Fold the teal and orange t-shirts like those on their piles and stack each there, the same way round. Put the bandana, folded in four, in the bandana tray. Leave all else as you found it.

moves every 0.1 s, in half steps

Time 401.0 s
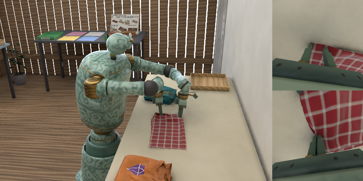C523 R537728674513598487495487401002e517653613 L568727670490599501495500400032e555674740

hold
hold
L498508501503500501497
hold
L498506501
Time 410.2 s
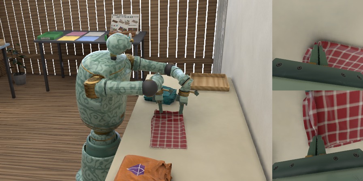C523 R537719668513599492495493400002e516648603 L568719663489599499496499400002e557669734

R499492496
L499498498
hold
hold
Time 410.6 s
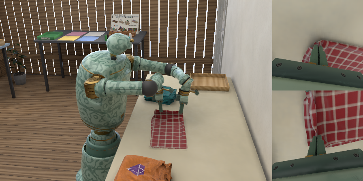C523 R537718668513599493495494400002e516648602 L568718663489599499495498400002e557668734

hold
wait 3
R498512501502500499500
R496526501504500499500
R496534501504500499500
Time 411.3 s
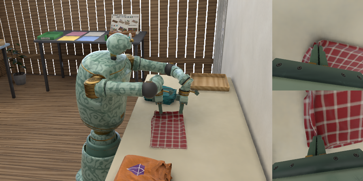C523 R536722668514599495495495400002e516650602 L568718663489599499495498400002e557668734

R494532502
R494524502
R494514502500500500520
R495506504
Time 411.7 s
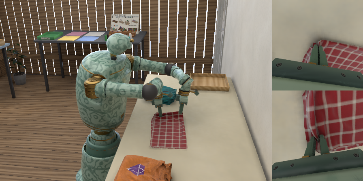C523 R536727668514599495495496400022e516653602 L568718663489599499495499400002e557668734

R499500507501500502520
R500498511
R501498513
R500498511
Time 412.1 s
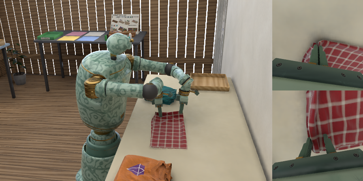C523 R536726670513599495495496400034e516654604 L568718663489599499495499400002e557668734

R500498506
hold
hold
R498500501
R501506502
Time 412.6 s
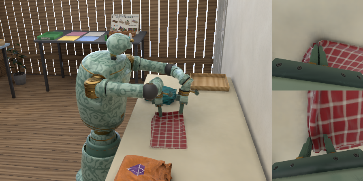C523 R536727671513599495495496400034e516654605 L568718663489599499495498400002e557668734

R501512502
R500512500
R500508500
hold
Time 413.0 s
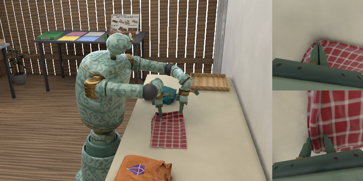C523 R536728671513599496495496400034e516655605 L568718663489599499495499400002e557668734

hold
R499506498499500498500
hold
hold
R499506498498500501500
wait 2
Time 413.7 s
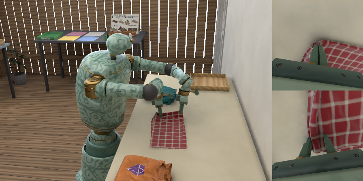C523 R536728671514599496495497400034e516655604 L568718663489599499495499400002e557668734

hold
R499504498498500501497
R499506498
hold
hold
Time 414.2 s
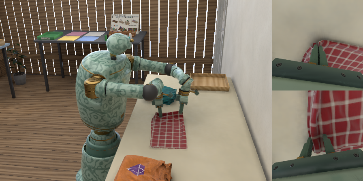C523 R536728671513599496495497400031e516655604 L568718663489599499495498400002e557668734

R499506498497500499497
R499506496
hold
hold
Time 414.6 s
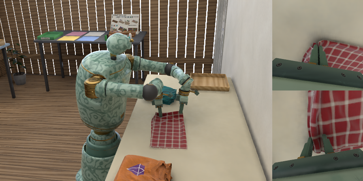C523 R536728671514599496496497400028e516655604 L568718663489599499495498400002e557668734

R499506496498500501497
hold
hold
R499506496
R499506496498500501497
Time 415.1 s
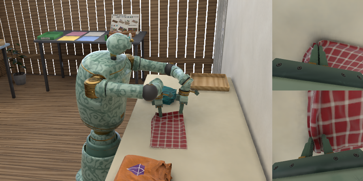C523 R536728671514599496496497400022e516655604 L568718663489599499495498400002e557668734

R500506494
hold
R499506496
hold
hold
hold
R499508496
hold
R499506496
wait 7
R499508498
hold
R499506496
hold
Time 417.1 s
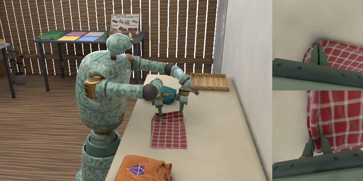C523 R536728671514599496496497400022e516655604 L568718663489599499495498400002e557668734

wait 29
R499508496497500499496
hold
R499506496
hold
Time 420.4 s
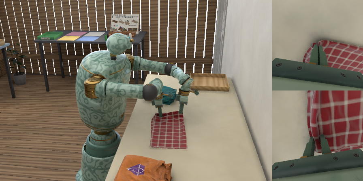C523 R536728671514599496496497400019e516655604 L568718663489599499495498400002e557668734

R499506496498502501497
R498506494
R498506494498500501500
hold
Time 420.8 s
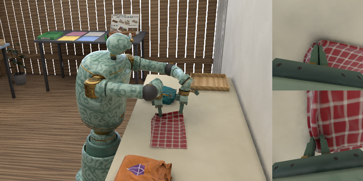C523 R536728670514599496495497400016e516655603 L568718663489599499495498400002e557668734

R499508496498500501497
R499506496
hold
hold
R500506496498500501493
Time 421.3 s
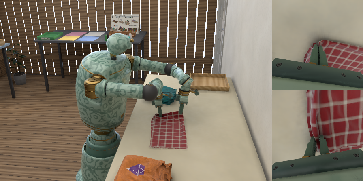C523 R536728670514599496496497400013e516655603 L568718663489599499495498400002e557668734

R500506496498500501494
R499506496498500501495
hold
hold
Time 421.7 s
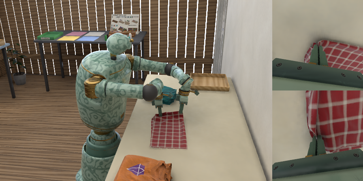C523 R536728670514599496496496400002e516655603 L568718663489599499495498400002e557668734

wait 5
R500502496 L499498498
R500496494 L499496498497500499500
R499488492 L499494496
R499480492499502498500 L499492496
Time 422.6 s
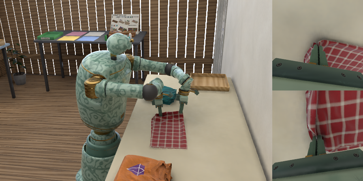C523 R536726669514599495496496400002e516654603 L568717662489599498495497400002e557668734

R498476490 L500492494
R497476488 L499490492
R499476486 L498488490
R497474482 L498488490
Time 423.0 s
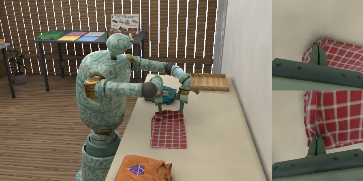C523 R536721666514599495495496400002e515650600 L568715660489599498495497400002e557667732

R496474478 L499488487502500499500
R497472477 L499486486
R497472475 L498484484
R496474474 L498482484
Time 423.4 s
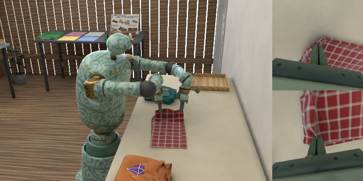C523 R535715661514599495495496400002e513646595 L568712657489599499495498400002e557665729

R496478478 L499486486
R498484484 L498490490502500499500
hold
R499496498
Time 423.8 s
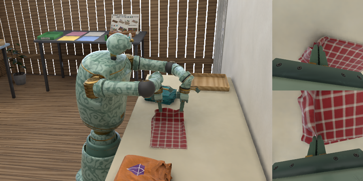C523 R535713658514599495495496400002e512644591 L568710655490599500495499400002e557663726

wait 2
R498500501
hold
R500500500499500496500 L499494498499500496500
R501498497498500490500 L499488496498502490500
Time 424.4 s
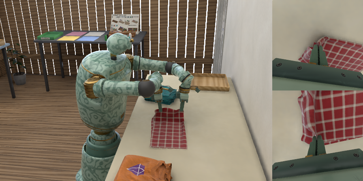C523 R535713658516599495495495400002e512644591 L568710655492600499495499400002e557663726

R503498497500502483500 L498480494498502484500
R505498496500502478500 L498476494498502479500
R507500495499502475500 L498472494497502477500
R506500493497502475500 L498472494497502477500
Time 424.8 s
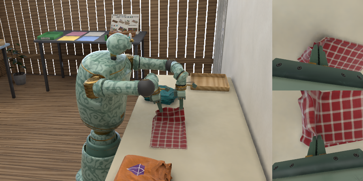C523 R537713657532595494492496400002e511642590 L567704654507600498493498400002e558659727

R506498493497502475500 L497474493497502477500
R507498495499500475500 L499474492497502477500
R503498497498500479500 L498478494499502481500
R501498497499502486500 L499482496499502487500
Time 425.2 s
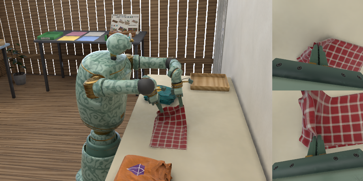C523 R538712656547588493491496400002e511641591 L567699652522597496491498400002e558655726

R502498499499502492500 L499490498500502494500
hold
hold
hold
R505502507
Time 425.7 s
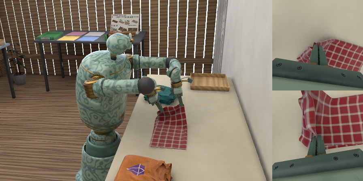C523 R538712656549587492490496401002e511640592 L567699652524597496491498400002e558655726

R512506514501500497500
R513508521
R508510520
R507512519
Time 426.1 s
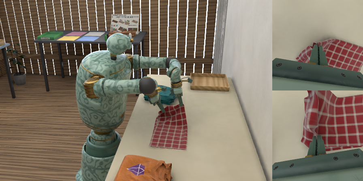C523 R541715660549587492490497401002e513642595 L567699652524597496491498400002e558655726

R505512517500498500528
R503508512
R500502506500500500540
R499500503500500500522
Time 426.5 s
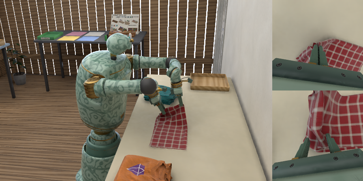C523 R542716662549587492491496400052e514644598 L567699652524597496491498400002e558655726

R497500503
R494500502
R494502500
hold
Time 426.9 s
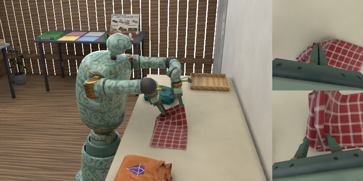C523 R541717662549587493491496400052e514644598 L567699652524597496491498400002e558655726

hold
hold
R497498497500502500511
R496500495
R500510496
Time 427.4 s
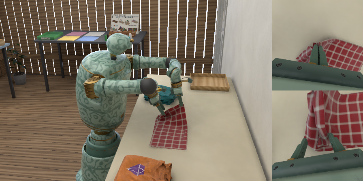C523 R540717662549587492490497401063e514644598 L567699652524597496491498400002e558655726

R506520498
R512528497
R514532499
R510528498
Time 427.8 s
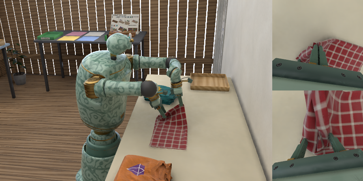C523 R543723661549587492490496401063e515648598 L567699652524597496491498400002e558655726

R508520499
R504510500
hold
hold
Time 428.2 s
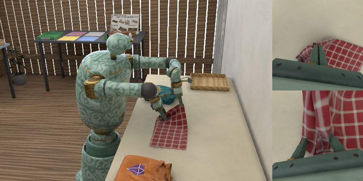C523 R544725661549587492490496401063e515650598 L567699652524597496491498400002e558655726

R498500501500500500490
R500500500500500500490
R500500500500500500497e501490502
Re501488502
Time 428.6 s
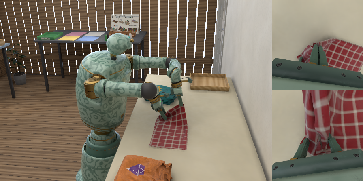C523 R544726661549587492490496401050e515650599 L567699652524597496491498400002e558655726

hold
hold
R498500501499500498490
R498500501499500498490
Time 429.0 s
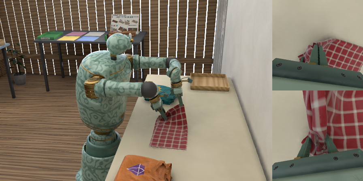C523 R544726661550586492490496401040e515649599 L567699652524597496491498400002e558655726

R500498500500500500497
R500498500
hold
hold
